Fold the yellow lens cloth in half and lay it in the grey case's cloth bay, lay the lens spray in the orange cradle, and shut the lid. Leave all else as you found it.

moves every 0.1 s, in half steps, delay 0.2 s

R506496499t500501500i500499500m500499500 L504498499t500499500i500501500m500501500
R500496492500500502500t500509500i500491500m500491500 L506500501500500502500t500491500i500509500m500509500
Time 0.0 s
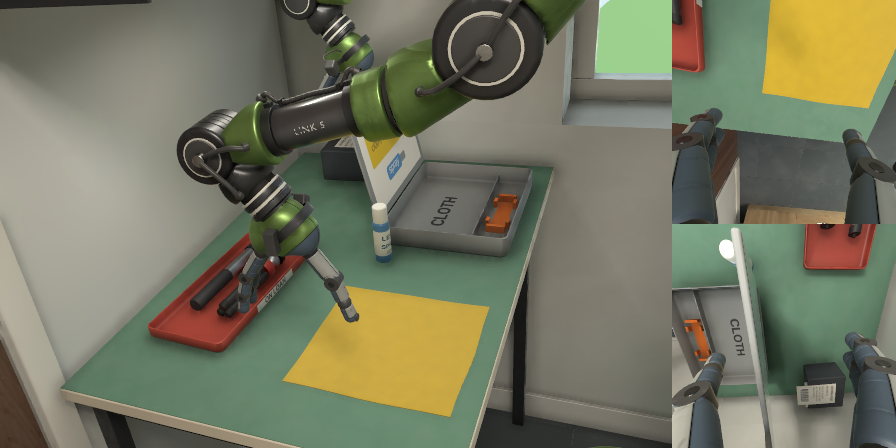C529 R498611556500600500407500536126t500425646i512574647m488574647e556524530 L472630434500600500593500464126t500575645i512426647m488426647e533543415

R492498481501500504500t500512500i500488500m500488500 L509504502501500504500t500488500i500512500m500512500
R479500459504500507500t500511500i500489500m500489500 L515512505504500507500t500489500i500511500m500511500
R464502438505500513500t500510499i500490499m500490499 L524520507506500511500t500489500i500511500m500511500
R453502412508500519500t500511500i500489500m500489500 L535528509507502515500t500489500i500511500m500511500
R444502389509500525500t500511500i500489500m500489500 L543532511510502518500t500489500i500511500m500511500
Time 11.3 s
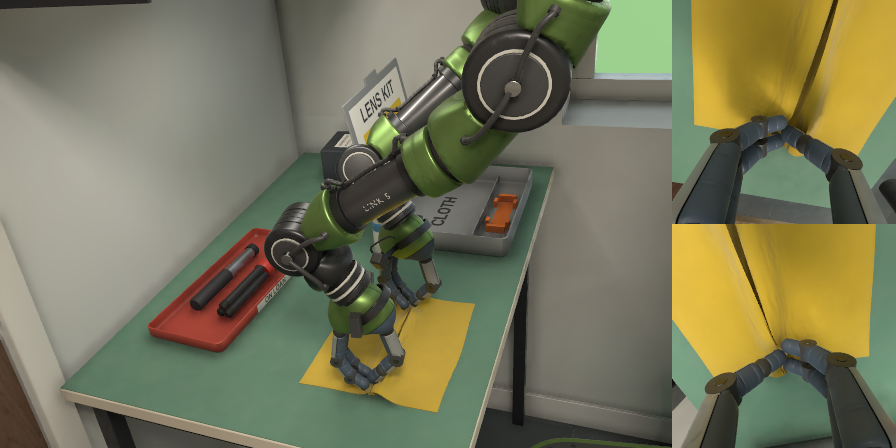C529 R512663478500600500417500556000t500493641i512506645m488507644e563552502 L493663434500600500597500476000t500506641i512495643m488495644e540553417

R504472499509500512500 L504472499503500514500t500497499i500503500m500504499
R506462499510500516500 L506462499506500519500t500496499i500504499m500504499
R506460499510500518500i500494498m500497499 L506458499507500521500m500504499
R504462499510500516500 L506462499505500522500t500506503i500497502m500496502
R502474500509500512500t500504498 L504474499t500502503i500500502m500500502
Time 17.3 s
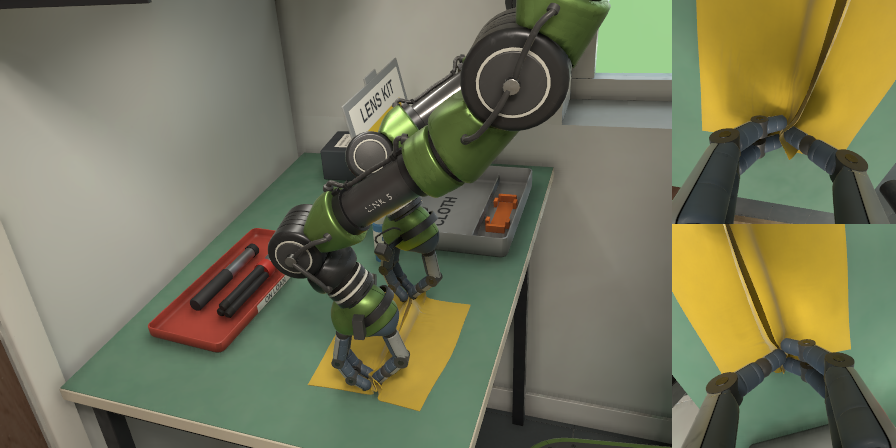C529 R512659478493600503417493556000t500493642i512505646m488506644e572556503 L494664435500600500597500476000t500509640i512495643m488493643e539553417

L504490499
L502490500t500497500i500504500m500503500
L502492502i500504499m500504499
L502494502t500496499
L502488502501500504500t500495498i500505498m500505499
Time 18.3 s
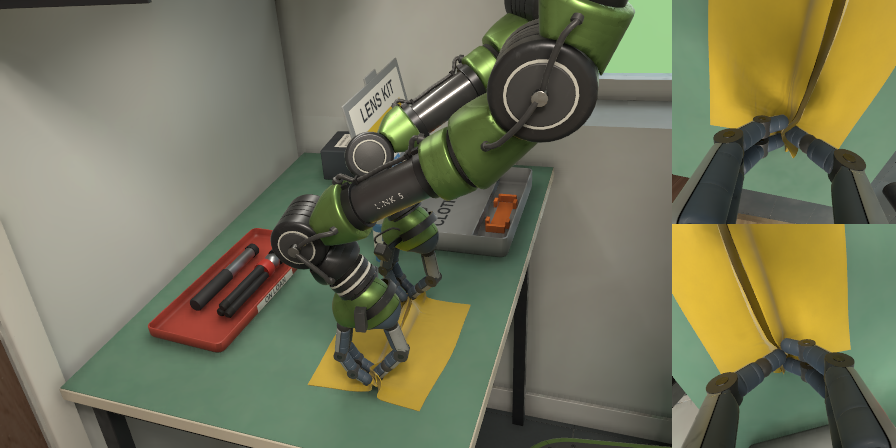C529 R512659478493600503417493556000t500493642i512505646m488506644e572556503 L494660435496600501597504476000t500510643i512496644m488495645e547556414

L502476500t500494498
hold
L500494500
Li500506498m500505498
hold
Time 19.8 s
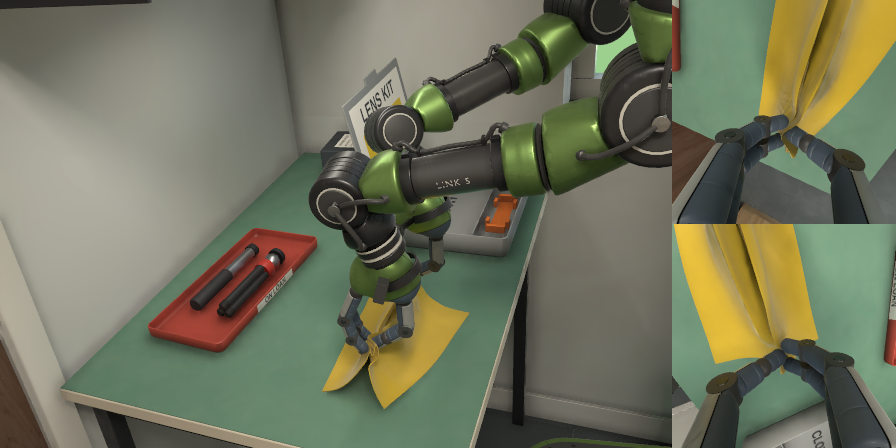C529 R512647477473596512420471552000t500493642i512505646m488506644e590561506 L494646435471595511593531479000t500510643i512496645m488495645e572561406

R504418499513500534500 L504420499513500534500
R502448500509500523500 L502448500509500523500
R500472500 Lt500494498
hold
Lm500506498
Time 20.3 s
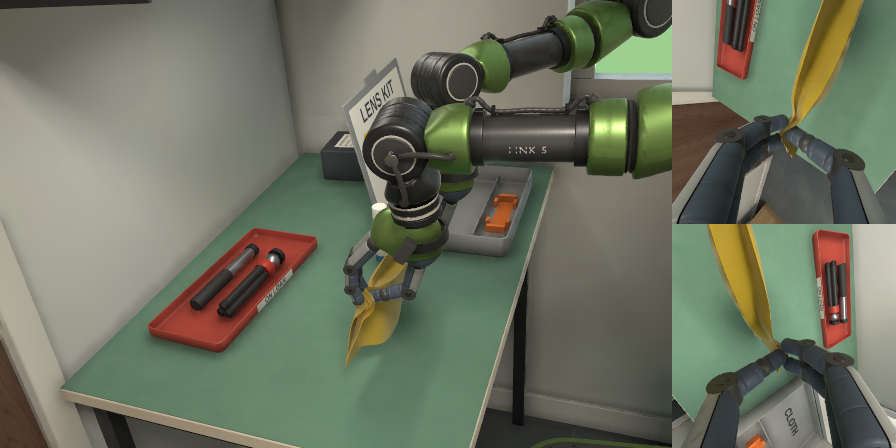C529 R512627477447582522432444547000t500494642i512505646m488506645e606562512 L495627435447582522581556485000t500510643i512496645m488495645e591560399

hold
L502498500i500507497
Lt500493497
hold
hold
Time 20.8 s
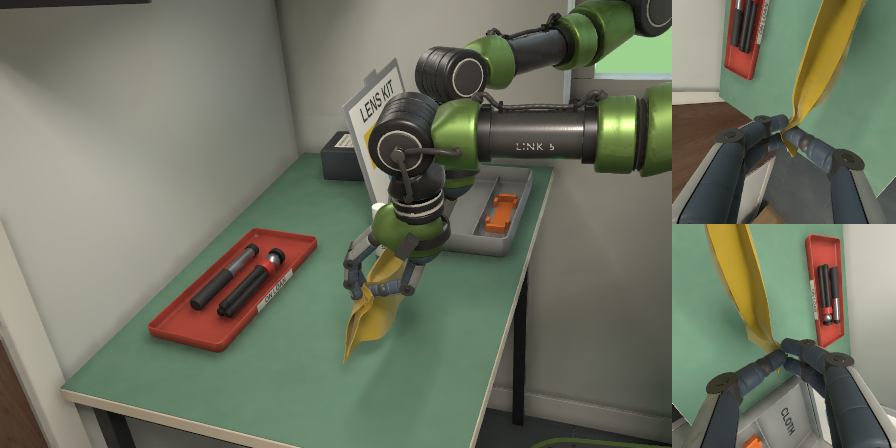C529 R512626477446581522433442547000t500494642i512505646m488506645e607562512 L494626435445581522580558485000t500510643i512496645m488495645e593560399

hold
hold
hold
hold
hold
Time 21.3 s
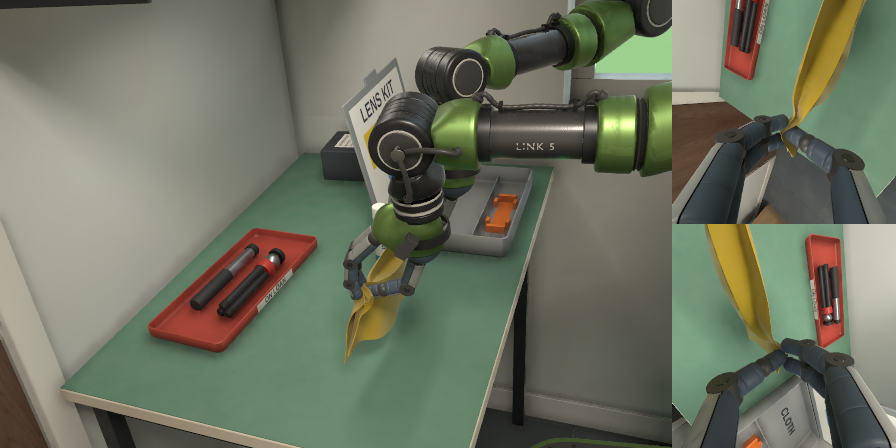C529 R512626477446581522433442547000t500494642i512505646m488506645e607562512 L494626435445581522580558485000t500510643i512496645m488495645e593560399

hold
hold
hold
hold
hold
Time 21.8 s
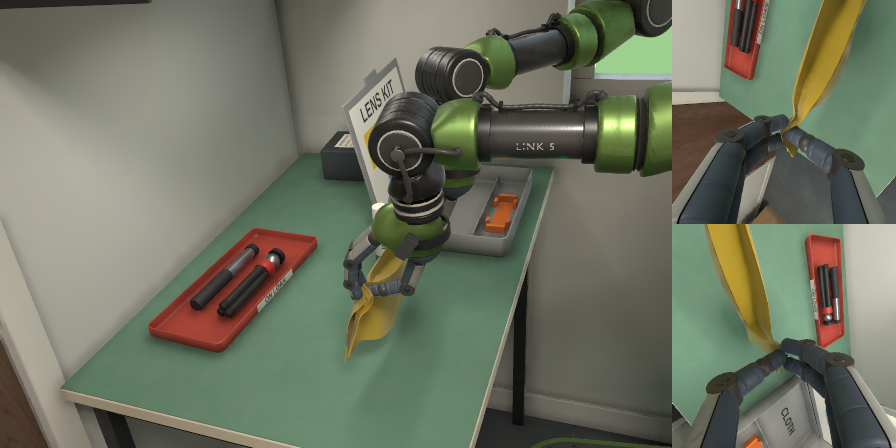C529 R512626477446581522433442547000t500494642i512505646m488506645e607562512 L494626435445581522580558485000t500510643i512496645m488495645e593560399

hold
hold
B499496494
B495488481
B490478464
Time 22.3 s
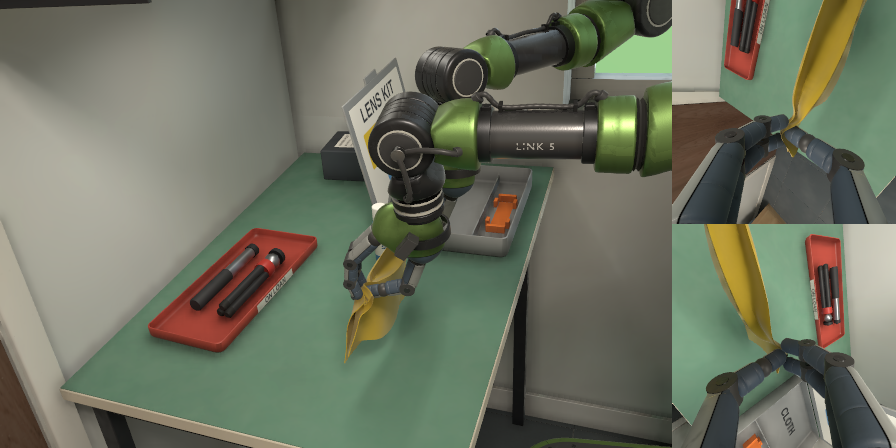C529 R512626477446581522433442547000t500494642i512505646m488506645e607562512 L494626435445581522580558485000t500510643i512496645m488495645e593560399

B486469449
B483462438
B481459432
B481459432
B483462436
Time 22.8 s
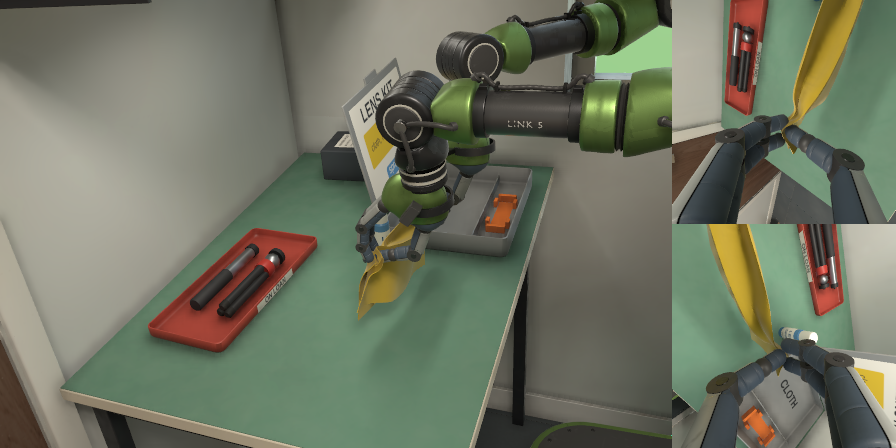C529 R525626501449581530440442555000t500494642i512505646m488506645e624562523 L501626462449581530577558474000t500510643i512496645m488495645e594560412

B485467445
B489475458
B493485475
hold
hold
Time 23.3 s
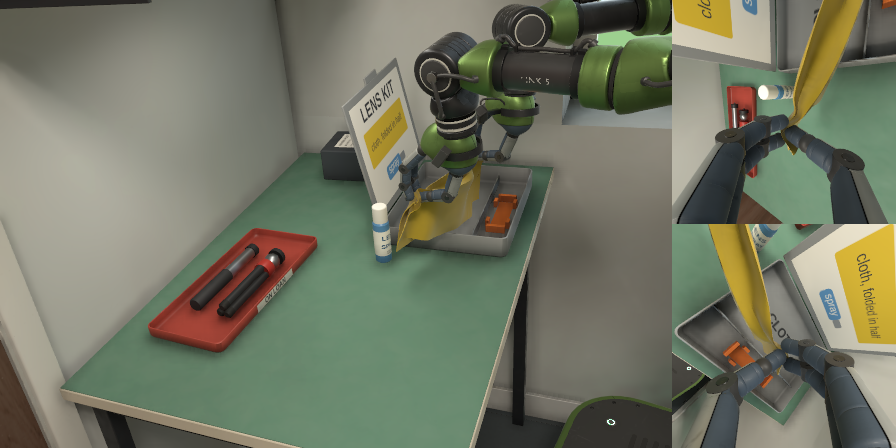C529 R552626534457581540454442567000t500494642i512505646m488506645e652562534 L520625501456581540570558458000t500510643i512496645m488495645e599560432

hold
hold
hold
hold
hold
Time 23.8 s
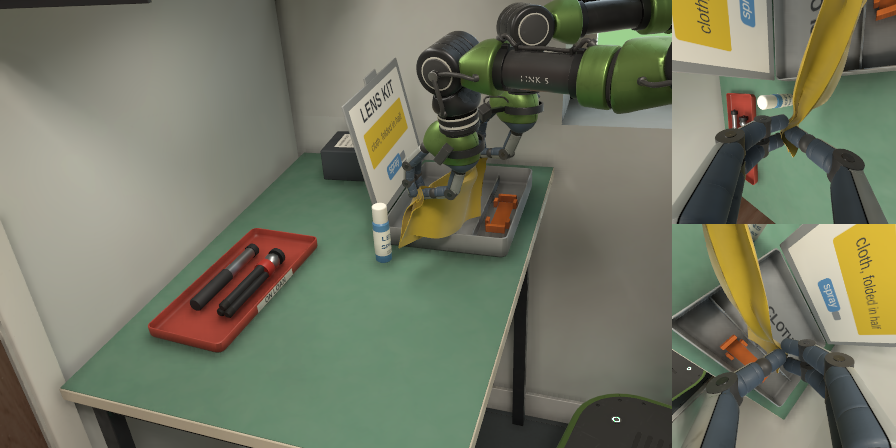C529 R552626535458581541455442568000t500494642i512505646m488506645e654562534 L521626502457581541569558457000t500510643i512496645m488495645e600560433

hold
hold
hold
hold
hold
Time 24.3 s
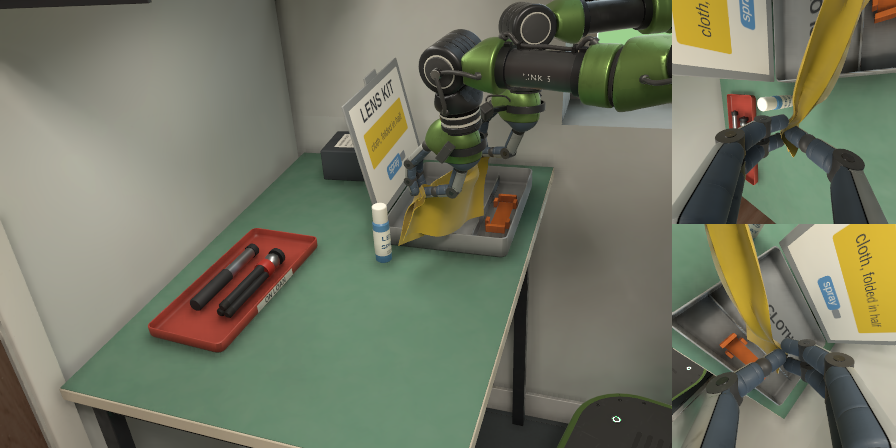C529 R553626536457581541455442568000t500494642i512505646m488506645e654562534 L522626503457581541569558457000t500510643i512496645m488495645e600560433

hold
hold
hold
hold
hold
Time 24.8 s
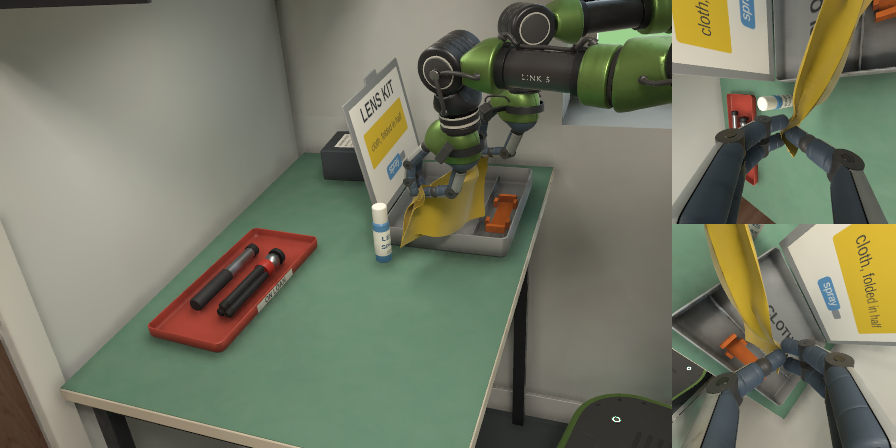C529 R553626536457581541455442568000t500494642i512505646m488506645e654562534 L521626503457581541569558457000t500510643i512496645m488495645e600560433

hold
hold
hold
hold
R499500504500496500500 L504500501500496500500
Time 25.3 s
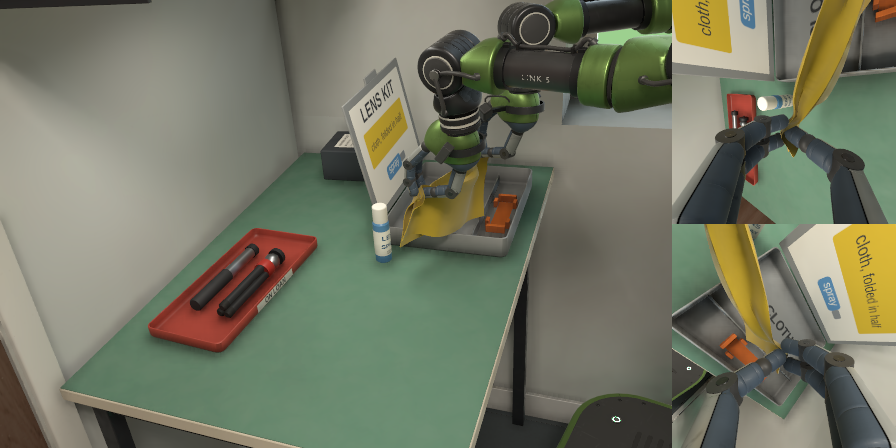C529 R553626536457581541455442568000t500494642i512505646m488506645e654562534 L521626503457581541569558457000t500510643i512496645m488495645e600560433

R494500511500490498500 L507500503500490498500
R485502526498480498500 L512502508499480496500
R475502538497470497500 L515502513497470497500
R466504552497462495500 L517502521497462495500
R461504566497458495500 L517502531497458495500
R459504584499462496500 L511502551499462494500
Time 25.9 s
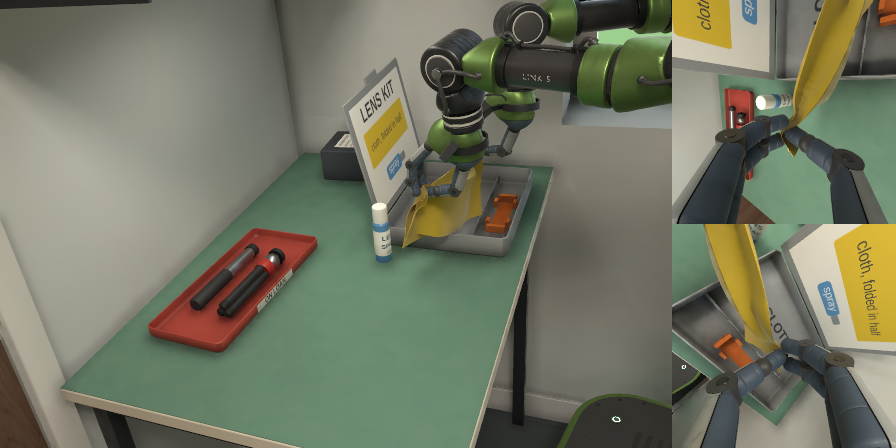C529 R551626539455582536448443564000t500494642i512505646m488506645e653562534 L523626504455582536574557463000t500510643i512496645m488495645e599560433

R462502602499470496500 L503504573499470496500
R467500622500480498500 L495502601500480498500
R469500635500488500500 L485502624500488500500
R468504638 L475504634
R464512630 L466510630
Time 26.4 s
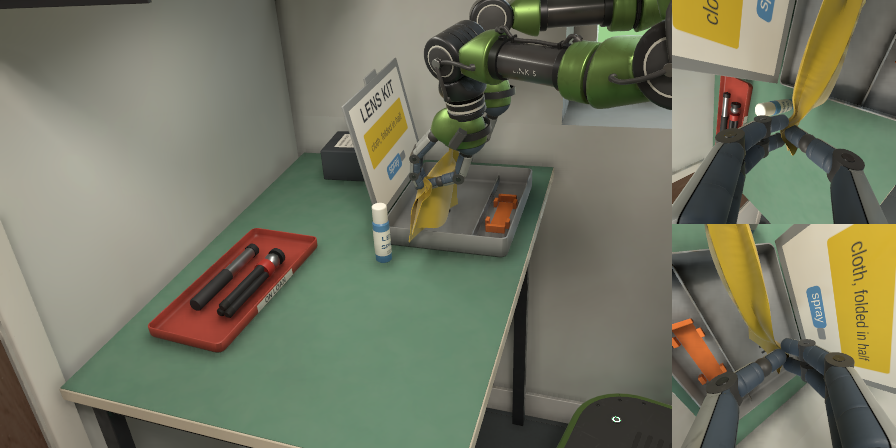C529 R543627555450583523433446551000t500494642i512505646m488506645e643561535 L524627514450583524582554481000t500510643i512496645m488495645e592561438

R458524609 L458522609
R456538583 L454536583
R466550550499502496500 L466550550499500494500
R483558524498502490500 L482558522498500490500
R510560500495500485500 L510560500495502485500
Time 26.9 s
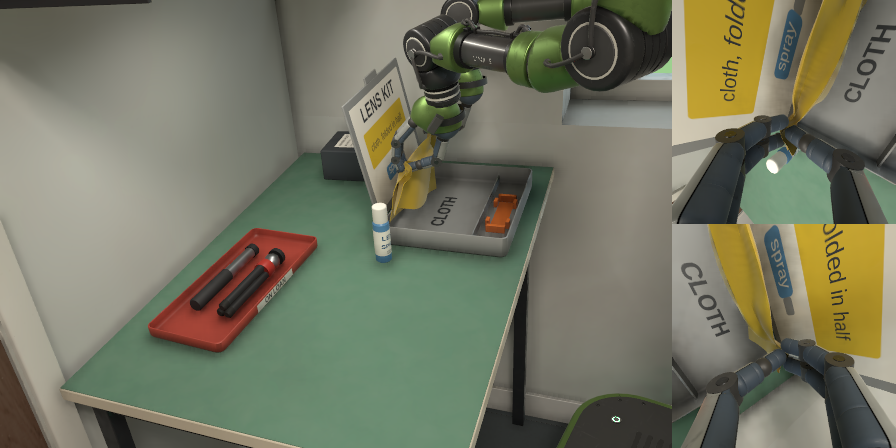C529 R535631580449583522432446549000t500494642i512505646m488506645e630559543 L517630538449583522582554483000t500510643i512496645m488495645e578560457

R536558484494500481500 L534558485494502483500
R556554476492500479500 L554554476492500479500
R566550472492500479500 L566552472491500477500
R568550471491500477500 L569552471491500477500
R566550472491500477500 L566552472491500477500
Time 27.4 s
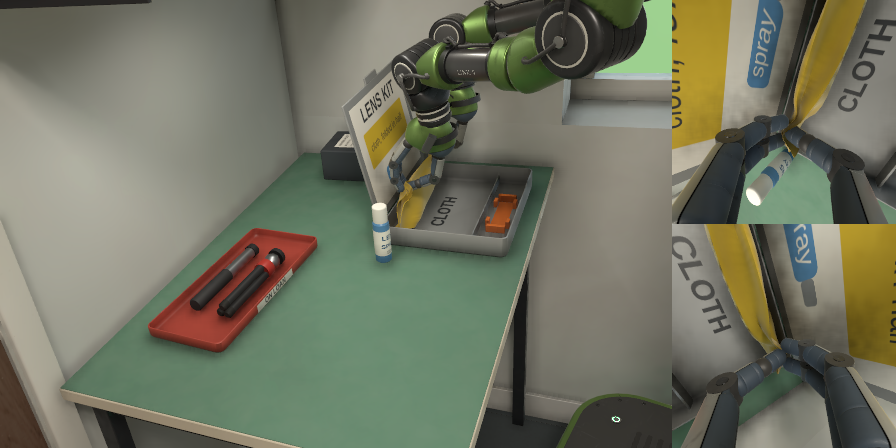C529 R537642581457588519427454551000t500494642i512505646m488506645e623556546 L519642540457588519587546481000t500510643i512496645m488495645e574558464

R558552475491500477500 L560552473491500477500
R552550477489500478500 L552550477491500477500
R545546480492500479500 L545546480492500479500
R537540484492500481500 L537540484492500481500
R528530488495500485500 L528530488493500485500
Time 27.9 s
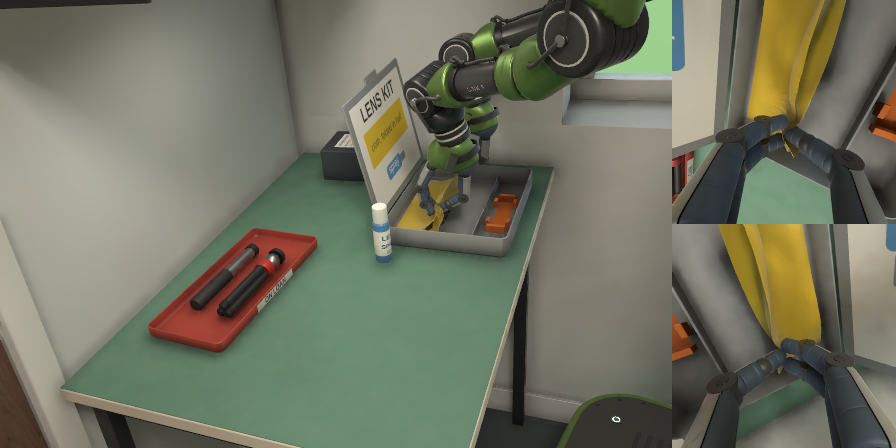C529 R550653576471595513421469553000t500494642i512505646m488506645e623556546 L531653534471595513593531479000t500510643i512496645m488495645e574558465

R521522492496500489500 L519520492496500489500
L511512494
hold
hold
hold
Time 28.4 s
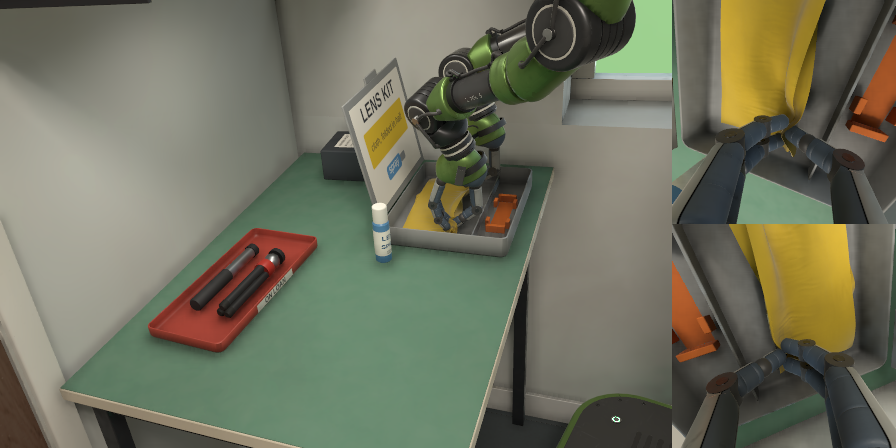C529 R555660573481598509419479555000t500494642i512505646m488506645e618554548 L537659532481598509595521477000t500510643i512496645m488495645e571557468

R502498498
hold
R500494498500500502500 L500494500500502502500
R496486501503498505500 L496486501501502506500
R489472504506494509500 L489472504502506512500
R479454508510490516500 L479454508504508520500
R468434513513488522500 L466434513505512525500
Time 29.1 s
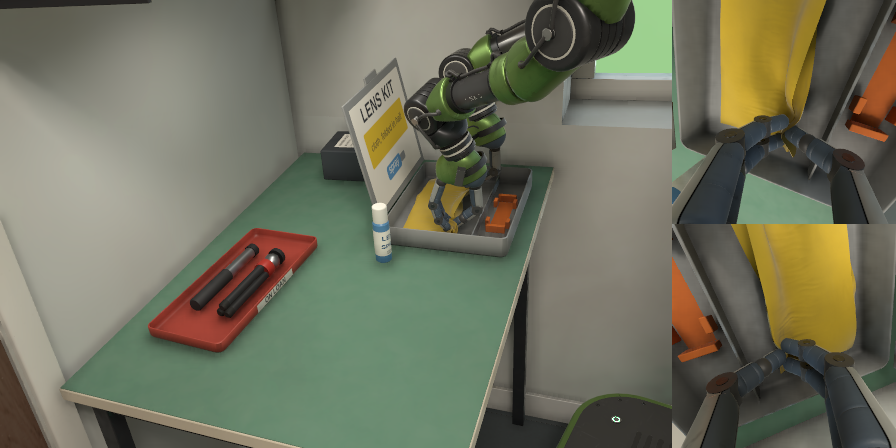C529 R555659573480598509419479554000t500494642i512505646m488506645e619555548 L537659532481598509595521477000t500510643i512496645m488495645e571557468

R457418517516486529500 L456418515507516533500
R446408524519484531500 L445408520508516537500
R436404528521484532500 L438404523508516537500
R432408529519488531500 L432408527507512535500
R432416529516492527500 L432416527507508531500
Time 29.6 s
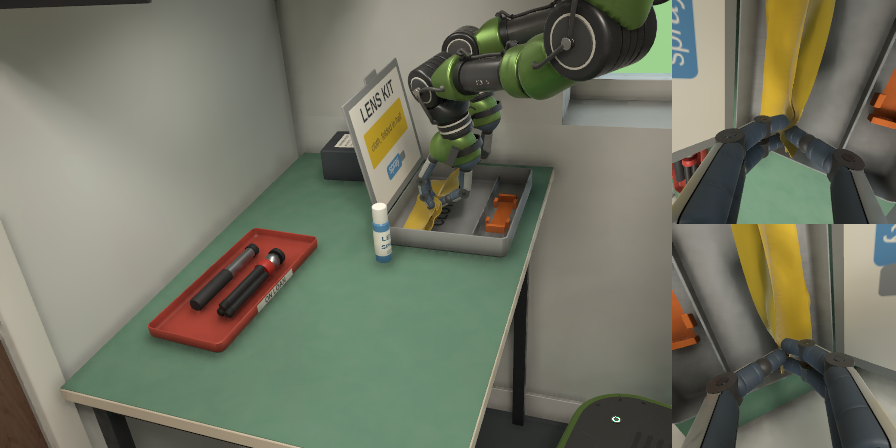C529 R548647577465593515419462545000t500494642i512505646m488506645e627558544 L530647535465592515588538470000t500510643i512496645m488495645e576559462

R444432524513494522500 L441432523507504523500
R457450519510496516500 L455450518506502517500
R472468512 L472468512
L485482505
hold
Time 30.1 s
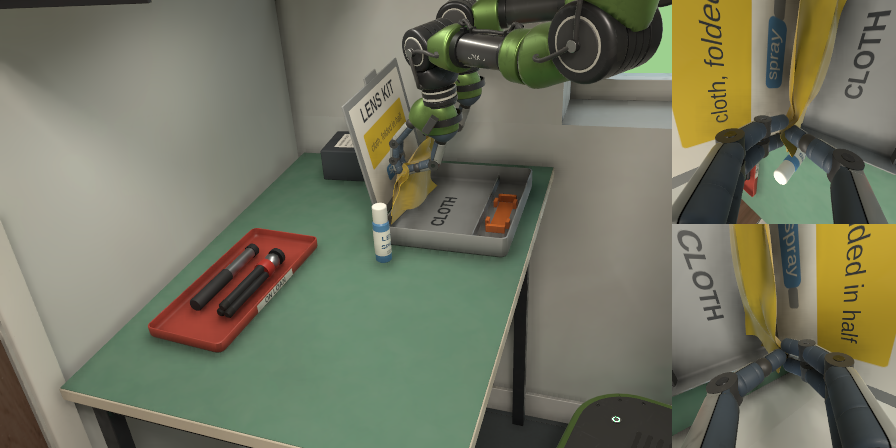C529 R535631582449583522424445535000t500494642i512505646m488506645e629558543 L517631540449583522577555468000t500510643i512496645m488495645e576559461

L500496498500500502500
hold
hold
hold
hold
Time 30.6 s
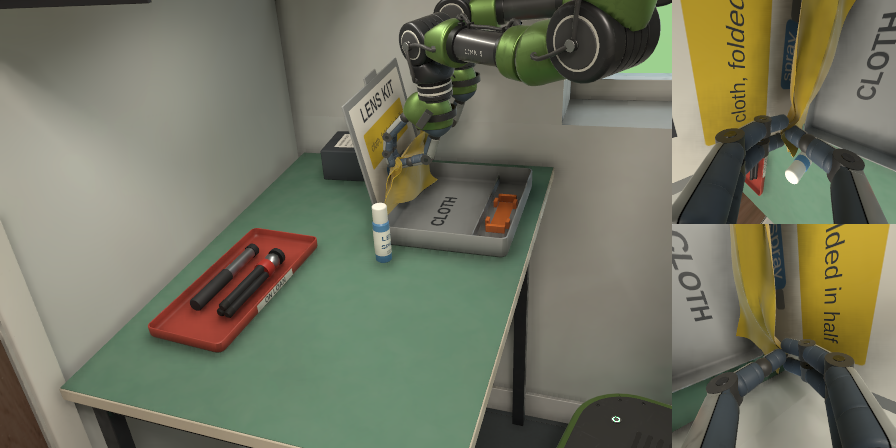C529 R533629583447582523425443534000t500494642i512505646m488506645e628558543 L515629541447582523575558468000t500510643i512496645m488495645e576559461

hold
hold
hold
hold
hold
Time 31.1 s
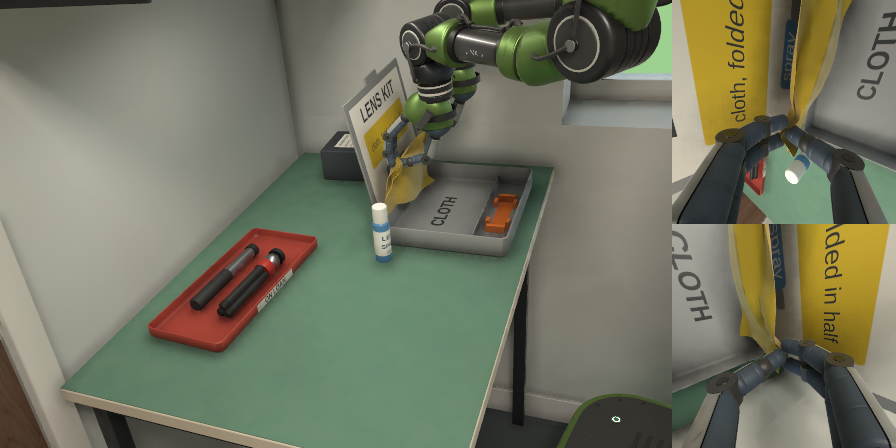C529 R533629583447582523425443534000t500494642i512505646m488506645e628558543 L515629541447582523575558468000t500510643i512496645m488495645e576559461

hold
hold
hold
hold
hold
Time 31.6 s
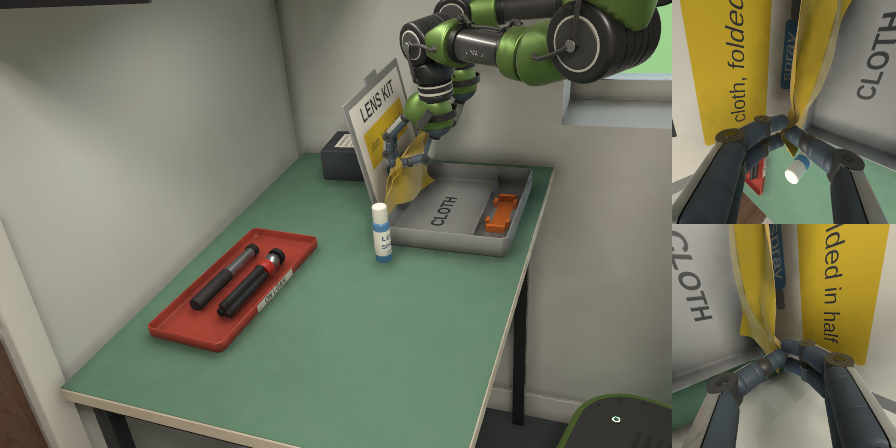C529 R533629583447582523425443534000t500494642i512505646m488506645e628558543 L515629541447582523575558468000t500510643i512496645m488495645e576559461

hold
hold
hold
R511500494 L511500496
R522500489 L522502489
R545504480500502498500 L545504480500500498500
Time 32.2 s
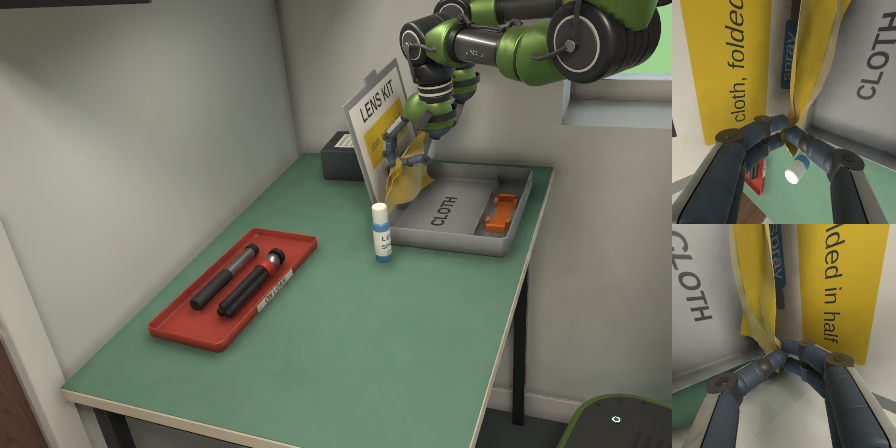C529 R533629583447582523425443534000t500494642i512505646m488506645e628558543 L515629541447582523575558468000t500510643i512496645m488495645e576559461

R566504472 L566506472
R586508463498502498500 L586508461499500496500
R597508457498500498500 L597508457499500496500
R599508456497500497500 L599508456
R596506459 L596508459499500496500
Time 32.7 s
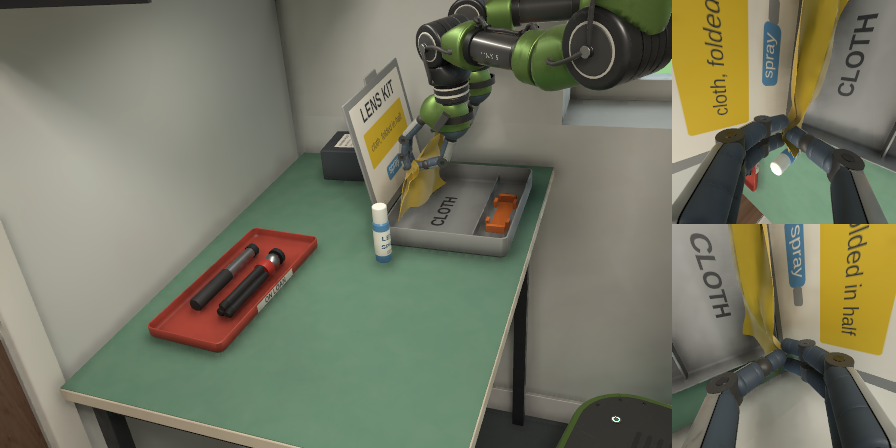C529 R542630580448583523425444535000t500494642i512505646m488506645e637560540 L523630537448582522576557468000t500510643i512496645m488495645e581561455

R588506463 L586506461
R579504467500500498500 L578504465
R571502469 L571502469
R566500472 L566502472
R562500473 L562500473
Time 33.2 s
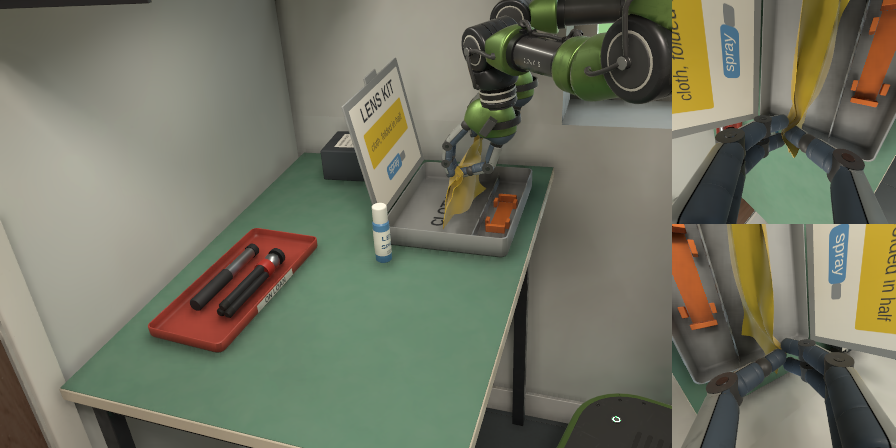C529 R560632571450584522424445536000t500494642i512505646m488506645e654562533 L542632529450584522577555468000t500510643i512496645m488495645e587562443

R560500475 L560500473
R554500476 L556500474
R548500477 L548500477
R539500481 L537500484
R528500488 L528500488
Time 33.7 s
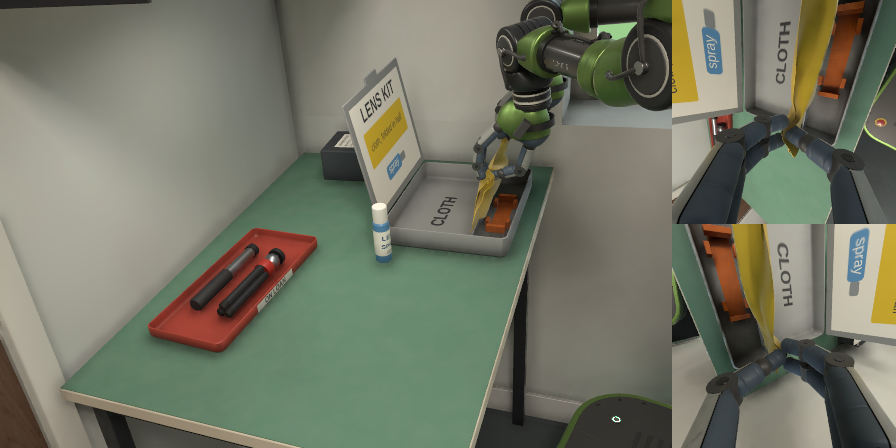C529 R572632566450584522424446536000t500494642i512505646m488506645e665560528 L554632524450584522577555468000t500510643i512496645m488495645e589561434

hold
R507500496
hold
hold
hold
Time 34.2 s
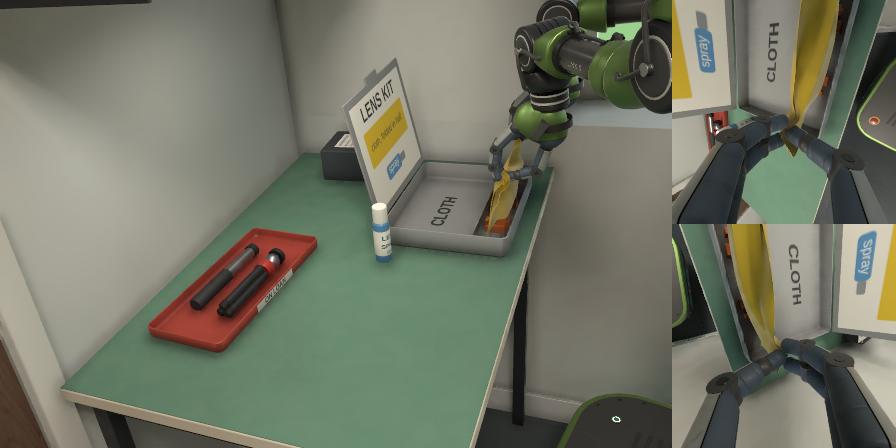C529 R578632564450584522424446536000t500494642i512505646m488506645e670559526 L559632521450584522577555468000t500510643i512496645m488495645e589561431

hold
hold
R502498500
R502496500 L502496500
R502488500500500502500 L502490500500500502500
R498480500503500505500 L498480500503500503500
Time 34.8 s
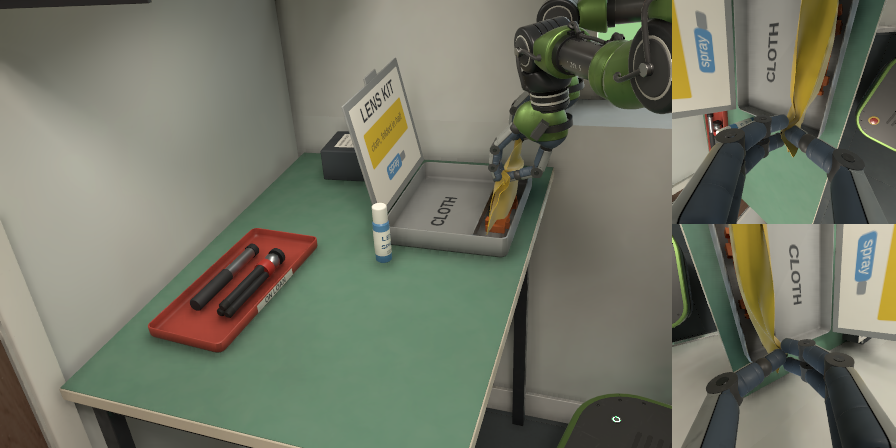C529 R578632564450584522424446536000t500494642i512505646m488506645e671559526 L559632521450584522577555468000t500510643i512496645m488495645e589561431

R489468504504500507500 L487468505504500507500
R472462512504500509500 L470462511504500509500
R448462523504500509500 L445462522
R422468535 L421470533504500507500
R397480544503500503500 L397480544
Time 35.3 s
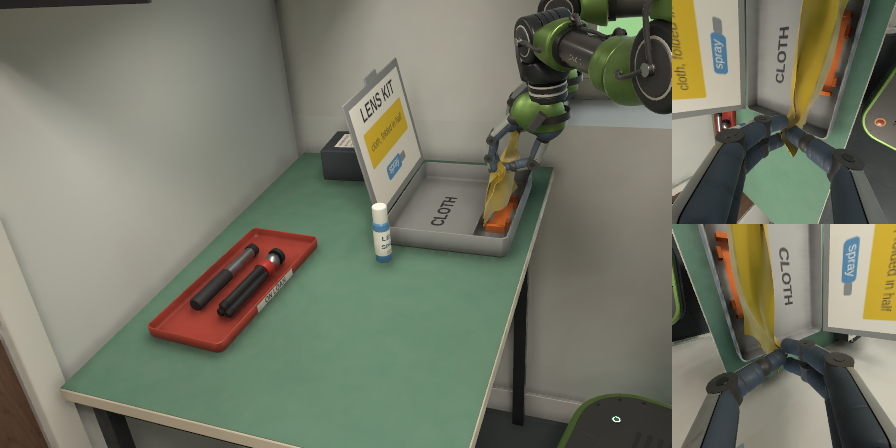C529 R575627565447581523426442535000t500494642i512505646m488506645e671559525 L557627522447581523575558469000t500510643i512496645m488495645e590561431

R382490550 L384490549
R378498550 L378500550500500500500
R381502548 L381510548
R392506541500500498500 L390520542498500498500
R403510535499500496500 L403528535498500498500
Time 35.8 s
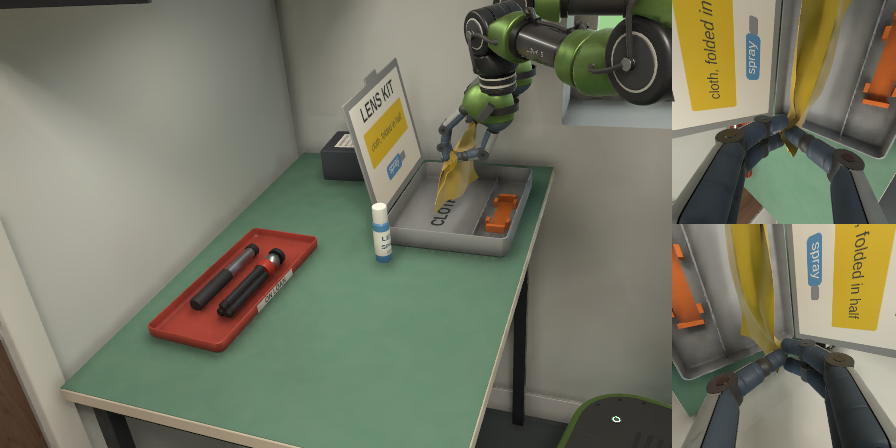C529 R554624574445580524428440534000t500494642i512505646m488506645e654562532 L536624532446580525574560470000t500510643i512496645m488495645e588562442

R416512528 L416532530497500497500
R429512523497500497500 L430532525
R446510518 L446524518
R466506511 L466518511500500498500
R483502506 L483508506
